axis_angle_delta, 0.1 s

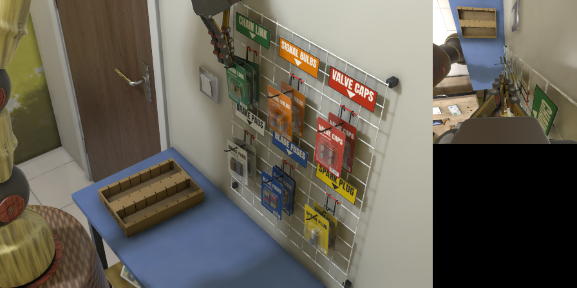R 593 204 567, 15 -14 -98, 96 25 11, 0. Base. Camera 133 -851 1249, 29 71 -64, 92 -39 -1

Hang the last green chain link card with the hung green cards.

position: -0.2 -0.1 0.1; gripper: 0.0
base: 0.0 0.0 0.0
